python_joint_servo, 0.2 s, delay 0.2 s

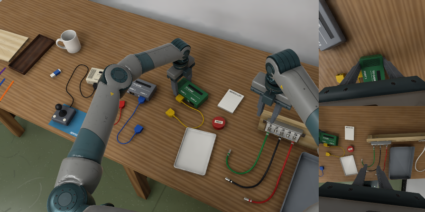R joints 106 12 -90 72 -76 97 -120, 678 -22 1106, 0 0 -100, 0 -100 0, 36. L joints 91 31 -121 46 112 -69 95, 775 410 816, 0 0 -100, 99 -10 0, 77. Torso joints 685. Camera 68 -187 2090, 37 41 -84, 62 -78 -10
right.servo_j([1.848, 0.212, -1.579, 1.253, -1.330, 1.697, -2.086])
right.gripper.move(0.036)
left.servo_j([1.583, 0.545, -2.109, 0.809, 1.961, -1.202, 1.658])
left.gripper.move(0.077)
torso.move(0.685)

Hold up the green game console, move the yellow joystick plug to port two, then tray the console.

right.servo_j([1.847, 0.211, -1.579, 1.257, -1.330, 1.695, -2.072])
left.servo_j([1.590, 0.549, -2.108, 0.817, 1.960, -1.207, 1.660])
left.gripper.move(0.067)
